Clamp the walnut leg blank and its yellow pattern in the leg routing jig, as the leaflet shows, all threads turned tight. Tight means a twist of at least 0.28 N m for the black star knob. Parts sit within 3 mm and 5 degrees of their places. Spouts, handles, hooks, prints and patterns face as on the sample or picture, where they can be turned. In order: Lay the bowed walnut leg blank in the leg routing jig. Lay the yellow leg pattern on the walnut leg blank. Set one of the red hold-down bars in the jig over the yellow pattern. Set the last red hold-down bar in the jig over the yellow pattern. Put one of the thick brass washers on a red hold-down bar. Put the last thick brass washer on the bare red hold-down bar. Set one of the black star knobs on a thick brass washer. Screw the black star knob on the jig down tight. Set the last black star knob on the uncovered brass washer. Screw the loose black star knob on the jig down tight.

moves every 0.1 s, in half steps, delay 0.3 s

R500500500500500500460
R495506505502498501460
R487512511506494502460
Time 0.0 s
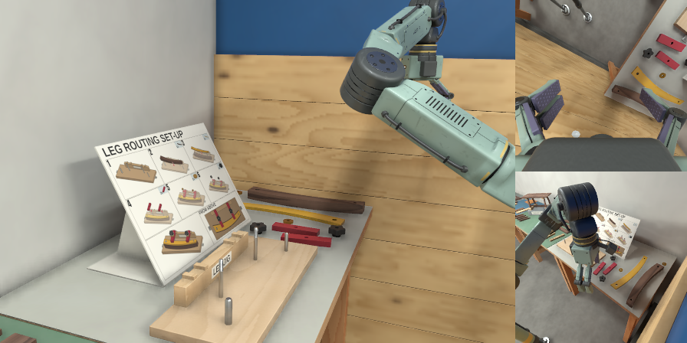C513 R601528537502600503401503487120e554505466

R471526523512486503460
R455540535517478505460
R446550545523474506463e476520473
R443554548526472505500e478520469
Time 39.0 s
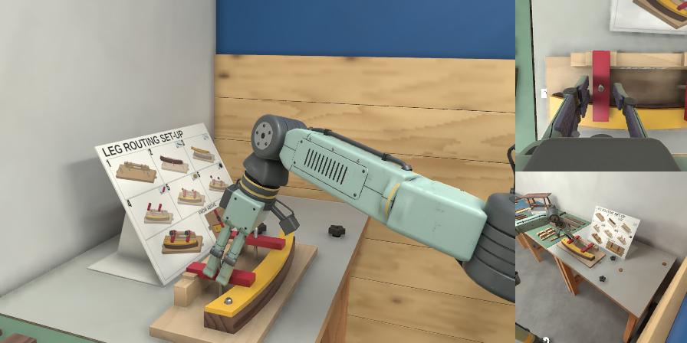C513 R489583435465593513534500594041e570542361

R513446543499506502500e484470519
R520460570499510504500e476472527
R527476589499514504500e471476531
R531492598500514506500e465484538
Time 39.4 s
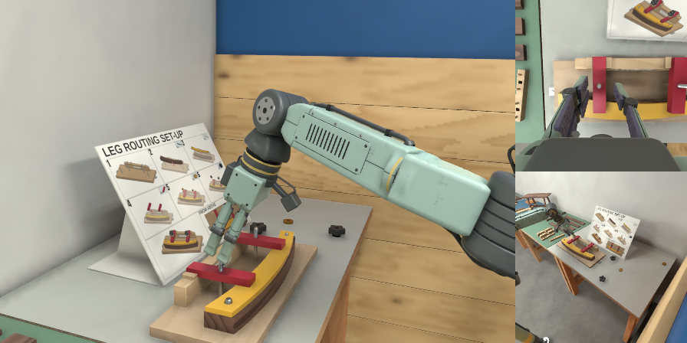C513 R490572437465593513536500593046e569536362

R532502602500512506500e462488541
R532508602499512504500e460488545
R530510602499514504500e458488553
R532512602499514504500
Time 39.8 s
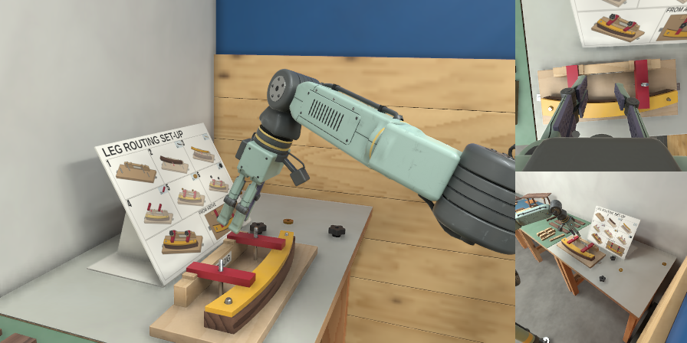C513 R495566454463591516544502590046e563531369

R532514600497512503500
R531516598496512499500e456490575
R532518600495514496500e458486582
R532520600491514493500
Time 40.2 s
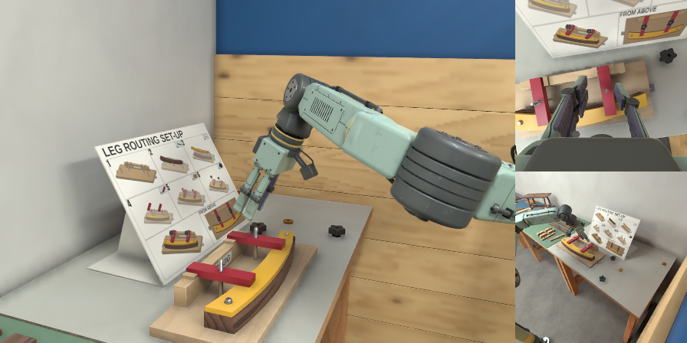C513 R501568476461590518552505585046e554528381

R532522600490514491500
R532524600489512487500e465500604
R533526598488512484500e471500610
R535526599488514482500e478504616
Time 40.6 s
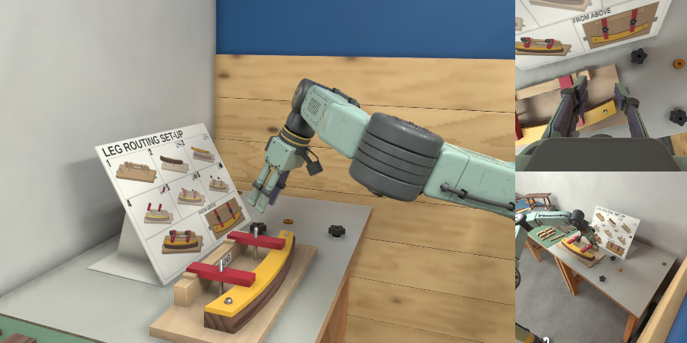C513 R508572497465592517560508580046e545526398

R533530596486514482500
R531532596486514482500
R531536596489514480500
R529542589489514480500e506528612
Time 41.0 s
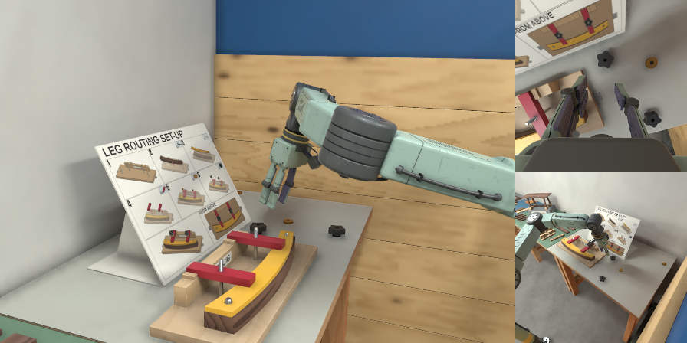C513 R515577519477597512568507573046e538526422

R525544575490512483500e512526599
R518536555493508488500
R512528532496506493500
R504516514
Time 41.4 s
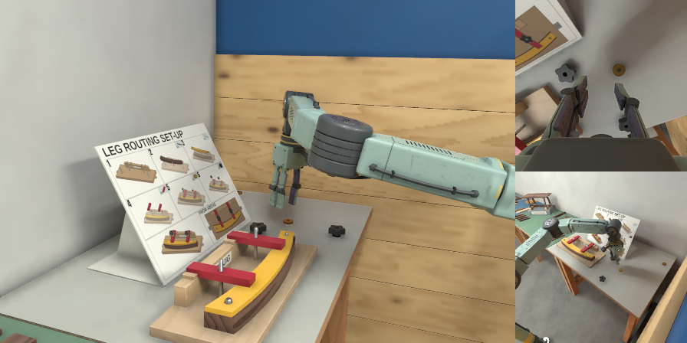C513 R521585539493600503576503565046e537532447

hold
hold
hold
hold
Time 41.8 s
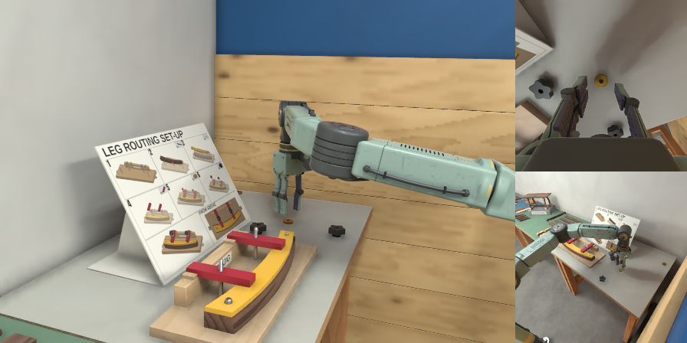C513 R524592547500600499579501561046e539536458

R500500500501500498500
hold
hold
R500506500
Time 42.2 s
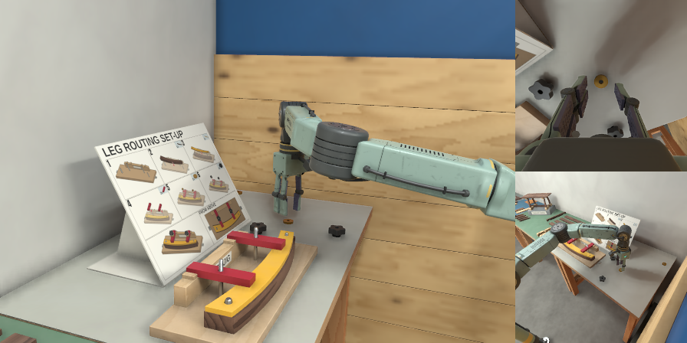C513 R524591547499600500579501561046e539536458

R500514500
R500524500
R500528500
R500524500
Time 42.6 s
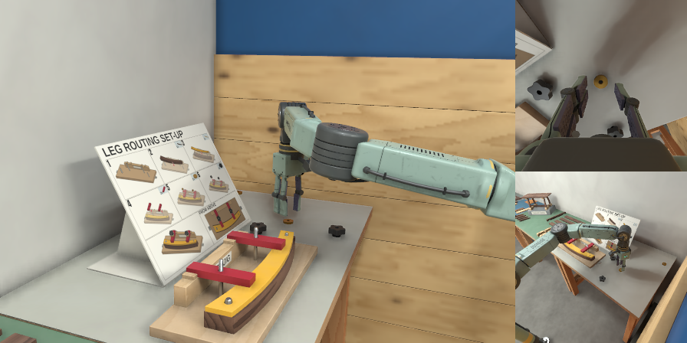C513 R524592547500600500579500561046e539537458

R498518499500500500472
R500512500
R500508500
hold
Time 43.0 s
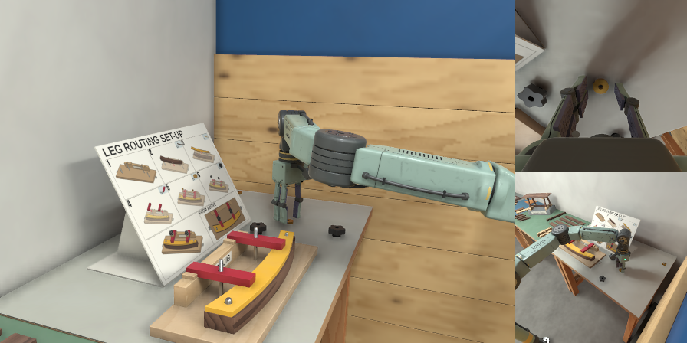C513 R524597547500600500579500561046e539539458

hold
hold
R500490500500500500490
R501478498501500502490e501480498
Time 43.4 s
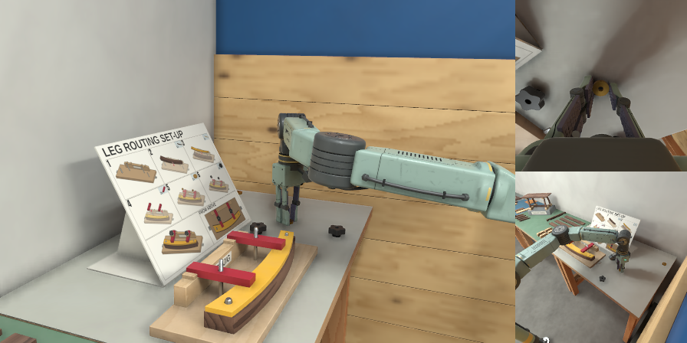C513 R524599547500600500579500561026e538541458

R498458493503500505500
R494444486506500508500
R486438467512500516500
R483440450516502523500
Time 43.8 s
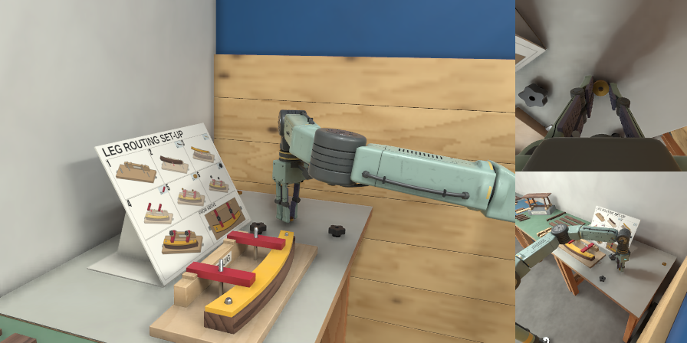C513 R524596547499600500579500561025e539539458

R478448431520502526500e492462386
R473458424520502526500e498470379
R469466417520502526500e506480375
R470472415515502521500e512492381
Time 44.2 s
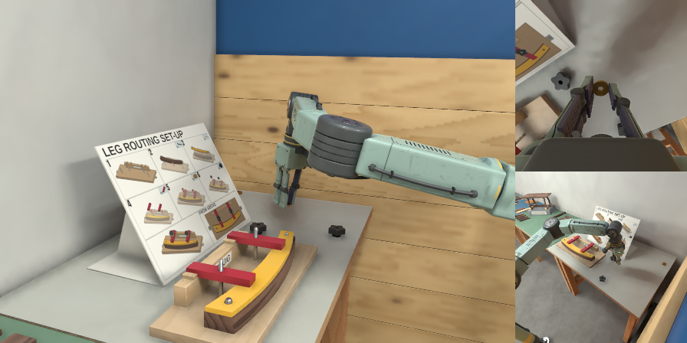C513 R521583539486598510579505561025e537532445

R469476408511502513500e519496389
R471478405504502507500e522500400
R471482405495502496500e521500423
R472484407487502486500e520498443
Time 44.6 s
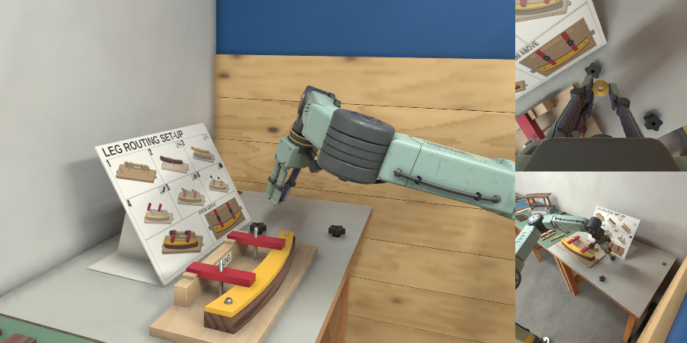C513 R515576521469592523578511561025e538527420

R472488407483502479500e515498461
R474490408478502473500e511494476
R473494411477500471500e508492488
R474500414477500471500e504496495
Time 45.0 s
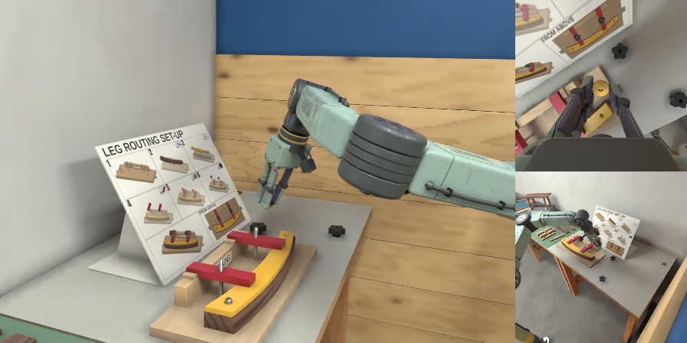C513 R509572500473594520580510559025e543527401

R481510428482502476500e501502498
R486518446484502481500
R492520469
R495516488495500496500
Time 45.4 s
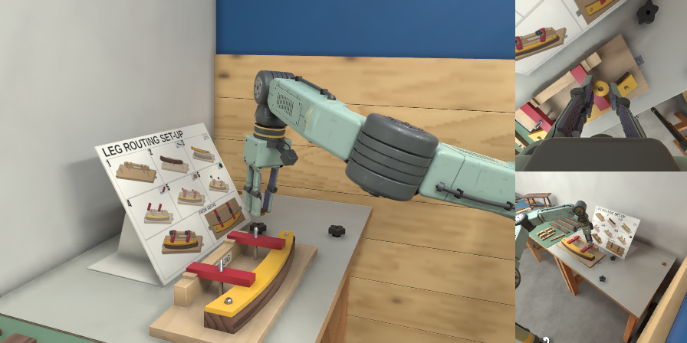C513 R504571481493600506582502557025e545526397

R499508498
hold
hold
hold
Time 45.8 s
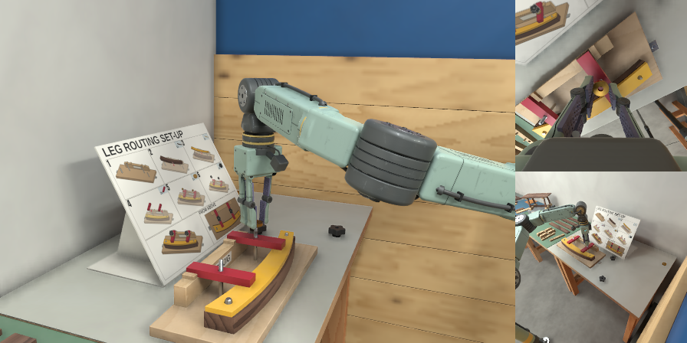C513 R502575475500600500582500557025e545528397

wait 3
R500502500
R500504500
R500506500
R500506500
R500510500
R500514500
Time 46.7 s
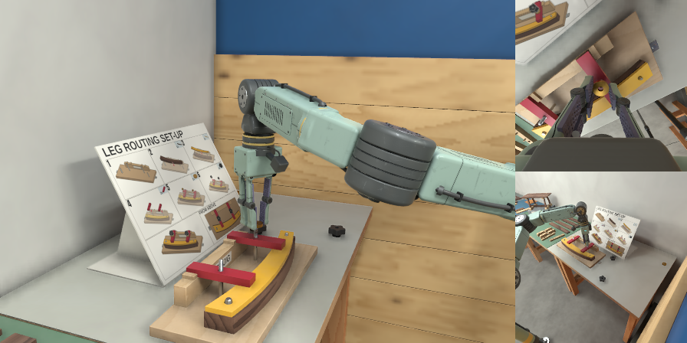C513 R502575476500600500582500557025e545528397

R500520500
R500524500
R500520500
R500512500
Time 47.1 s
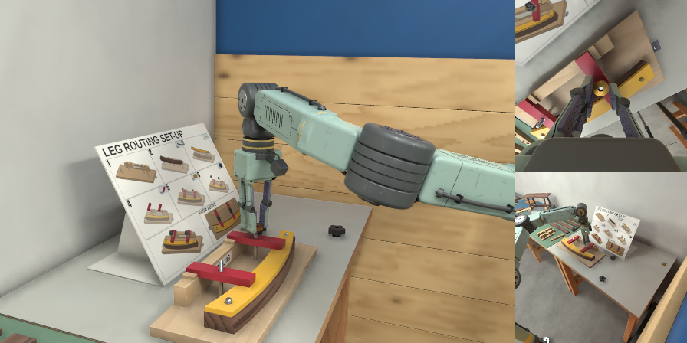C513 R502578476500600500582500557025e544530397

hold
hold
R500502500500500500514
hold
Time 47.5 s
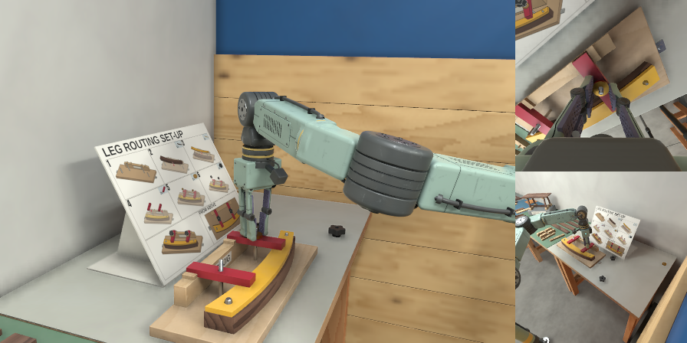C513 R502582476500600500582500557025e544532396

hold
hold
hold
hold
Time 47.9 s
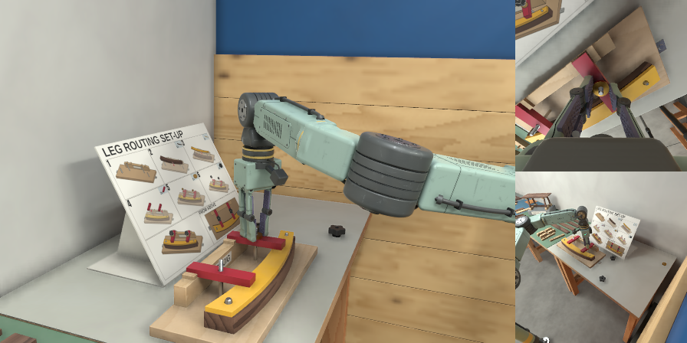C513 R502582476500600500582500557029e544532396

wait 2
R500490500
R500480500e501486504
R500464500e503476505
R500450500e505472505
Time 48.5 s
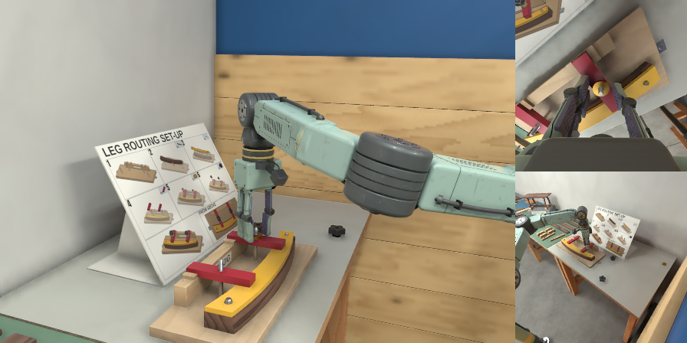C513 R502582476500600500582500557039e544532396

R500442500e504472509
R500446500e504474509
R500458500e504478507
R500474500
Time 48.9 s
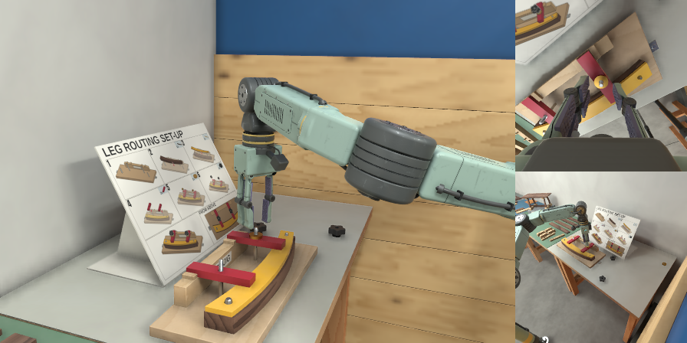C513 R502573476500600500582500557039e545528397

R500486500
hold
hold
hold
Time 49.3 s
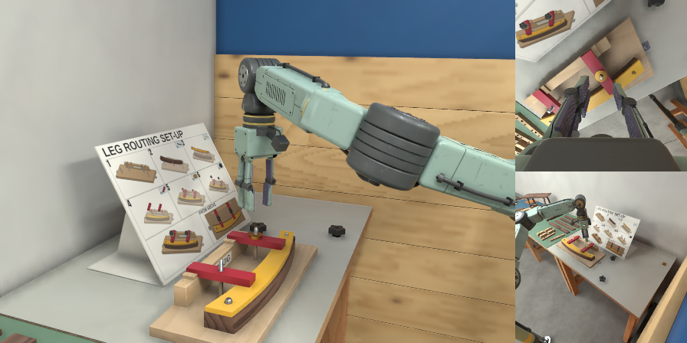C513 R502565476500600500582500557039e545523398

B502499497
B508496486
B516491472
B525486457
B532482445
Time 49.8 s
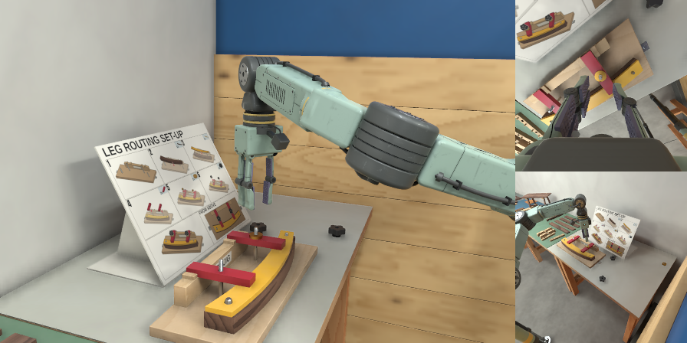C513 R502565477500600500583500556039e545523399

B537478436
B539476431
B540476430
B540476430
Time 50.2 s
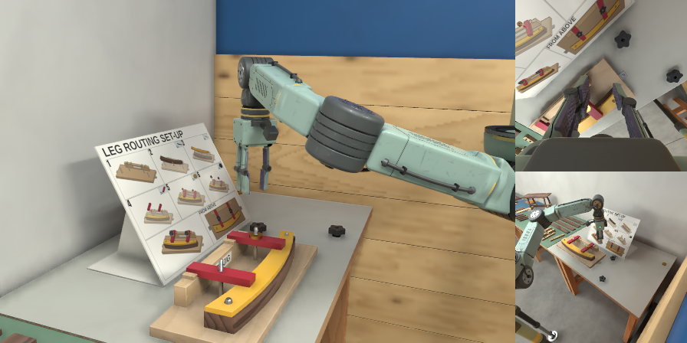C513 R500565508500600500590500545039e534523421

B537478435
R500500500 B532481442
B525485455
B519489467
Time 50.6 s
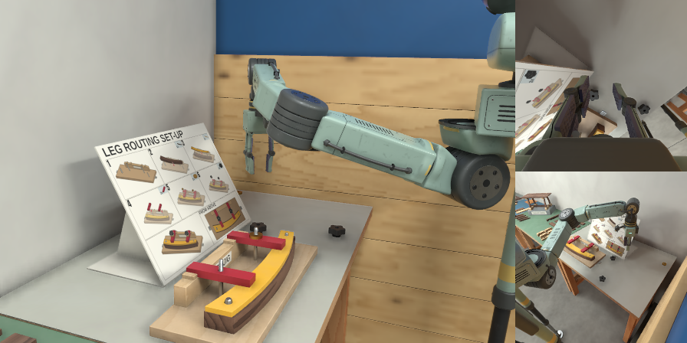C513 R505565556500600500597500525039e520523464

B510495483
hold
hold
hold
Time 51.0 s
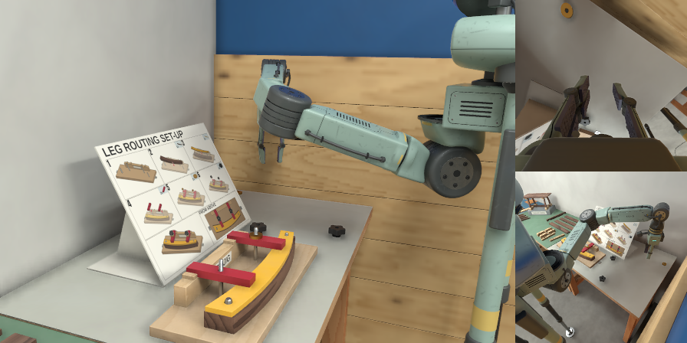C513 R513565585500600499599500513039e516523495

hold
hold
hold
R492506508503500503506
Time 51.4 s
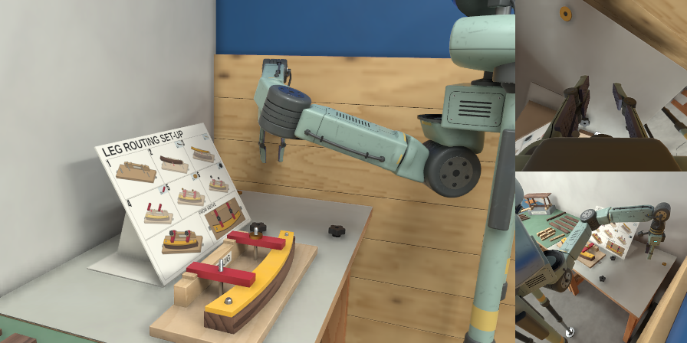C513 R513565584500600500599500513039e516523496

R481516522508500508500
R466528538517500515500
R456536552523500521500
R445546564521500520500e495524511
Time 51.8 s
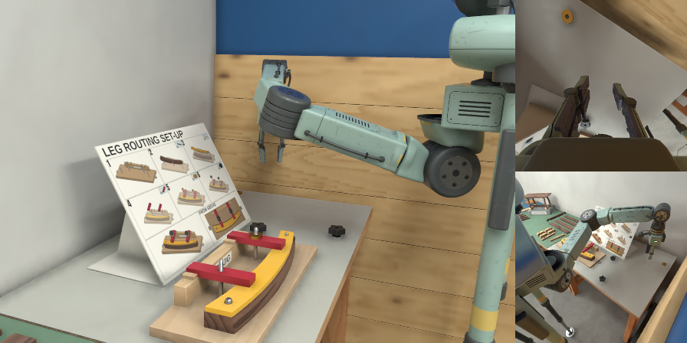C513 R512566586498600502599502513042e516523496

R442550567517500515500e496526528
R441554569505500504500e501530556
R445556564492498492500e509532588
R450556561482498483500e522532616
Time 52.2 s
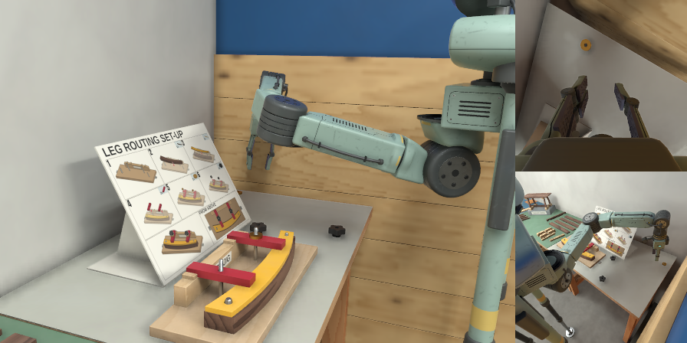C513 R502574597485598515598513514045e515528498

R459552551479500480500e533532619
R471542536481500484500e536524603
R484530520488500490500
R491514510495500496500
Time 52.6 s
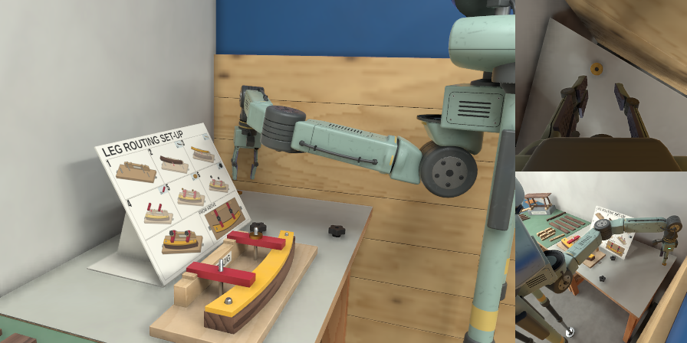C513 R490586610493599508599505514045e516535515

hold
hold
hold
hold
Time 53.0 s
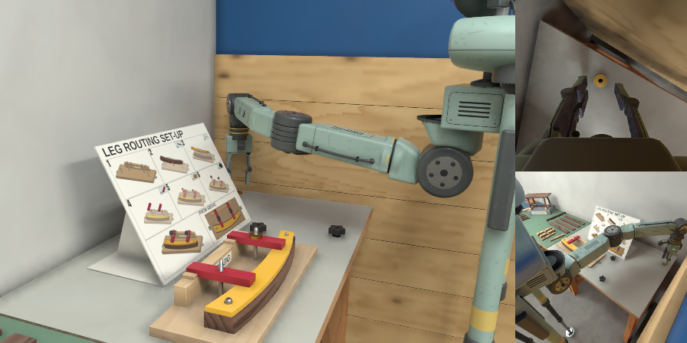C513 R487591614500600500599500513045e522539531

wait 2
R500506500
R499514502
R499524502
R499530502
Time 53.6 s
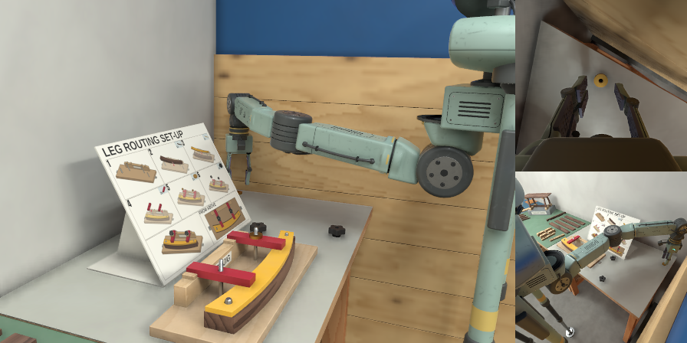C513 R487591614500600500599500513045e522539531

R499526502
R499518502500500500472
R500512500
R500508500
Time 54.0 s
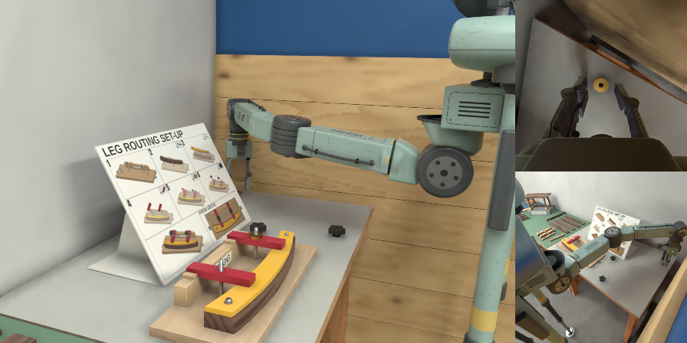C513 R487597615500600500599500513045e522541531

hold
hold
hold
hold
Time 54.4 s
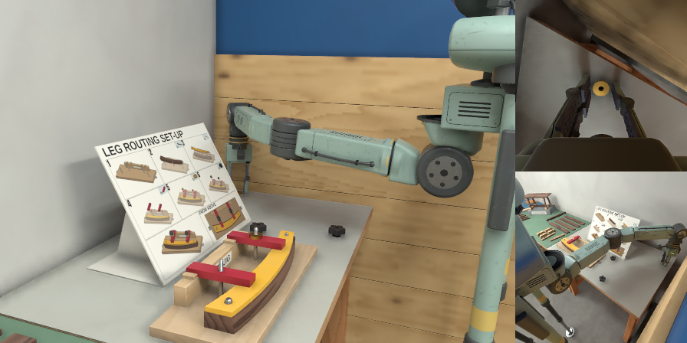C513 R487599615500600500599500513031e522543532

R500490500500500500490
R502478499
R507462490501496502500
R513452477502488507500e483468456
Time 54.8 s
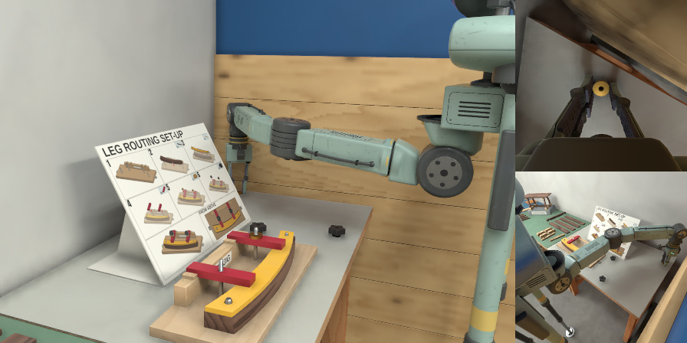C513 R487599615500600500599500513026e522543532

R521452454504480509500e473460424
R529458433507474512500
R528468421508470515500
R524472413510468515500
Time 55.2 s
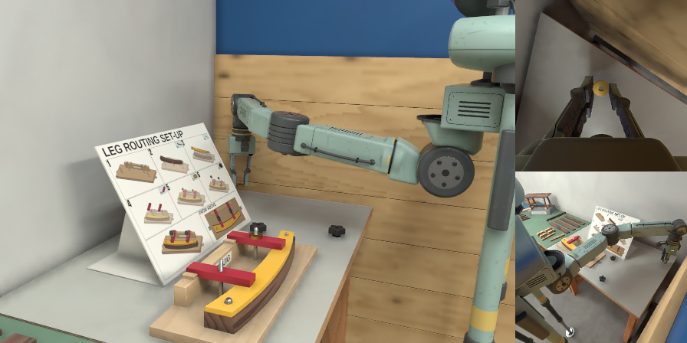C513 R489590611496600501598504519025e520539527

R521474408511466513500
R518478407511466513500e497474391
R513480408513468514500e505472393
R512482406513468512500e511476393
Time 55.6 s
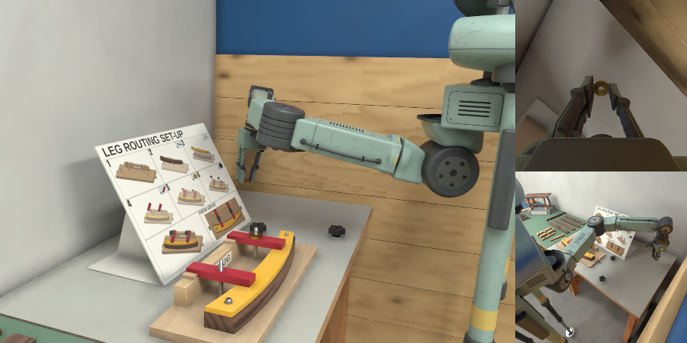C513 R495583594483598506590513541025e514532504

R508482405516468511500
R507484400516466511500
R506484398515466506500
R506484396513466499500e535498396
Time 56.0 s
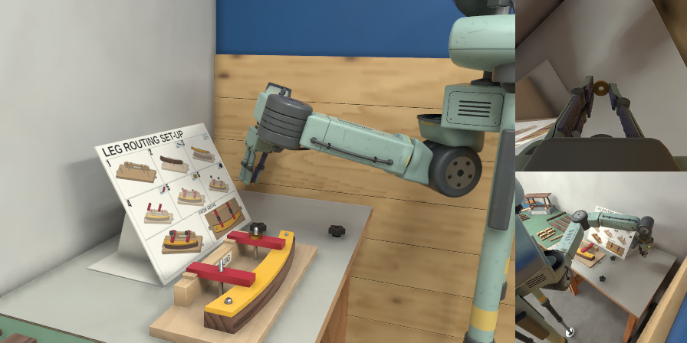C513 R498579574471595511576516562025e515526481

R503484391512464495500e544500396
R503486391510464493500e549504399
R503488393510464488500
R500488394508466486500
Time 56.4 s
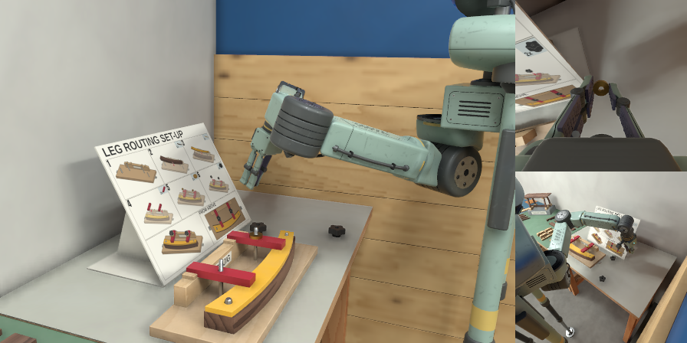C513 R499576552465593513558511581025e521526457

R499490400505468483500
R498492402502468478500e548510441
R498492404500466477500e548502447
R496492401500466477500e549502451
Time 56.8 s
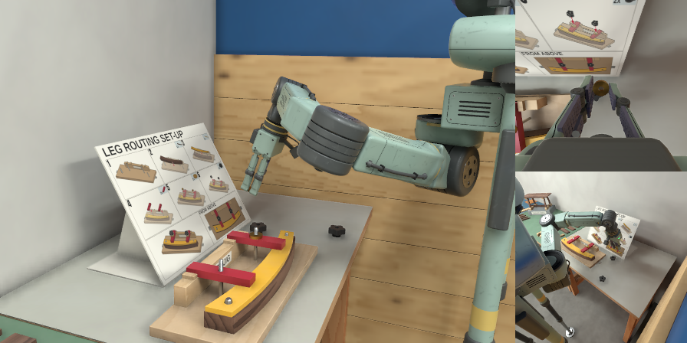C513 R500573530469594511536501593025e532528437

R496492403500468479500
R495492405497468481500
R495494405495468480500
R494496403495470480500e543488473
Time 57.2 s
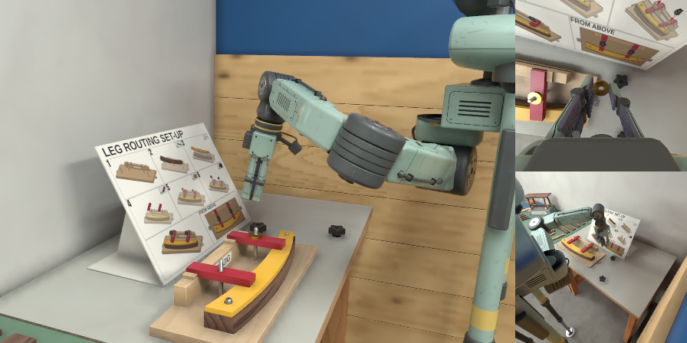C513 R500571509482598507512495599025e543530424

R491496398496474484500e558464472
R490494395495480488500e559466473
R486496392496488493500e554492471
R483500389499494498500e547510474
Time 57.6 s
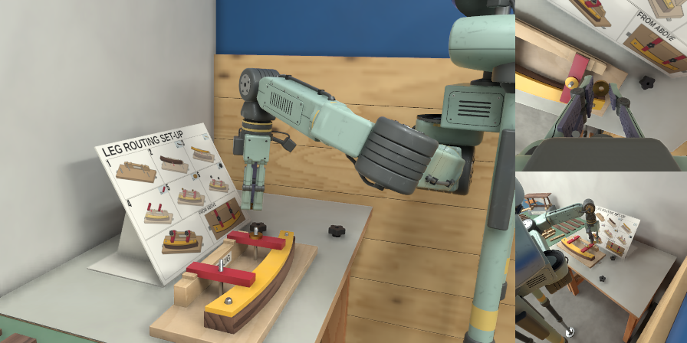C513 R499570488496600502489498599025e553530417

R480502393e546510476
R479502390e546486484
R473504395e536484489
R470508400e521496493
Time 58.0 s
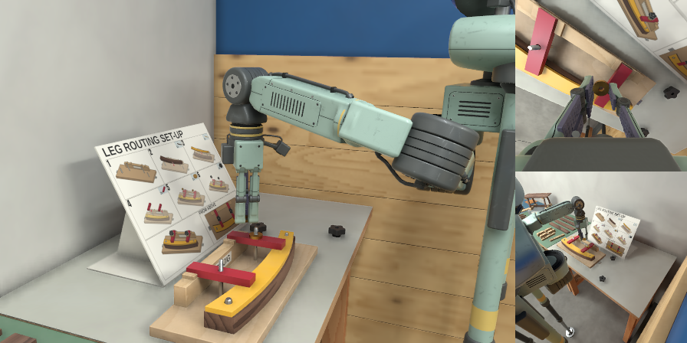C513 R496570465500600501481499598025e564527411

R470516415
R475520435
R484520462
R491514487
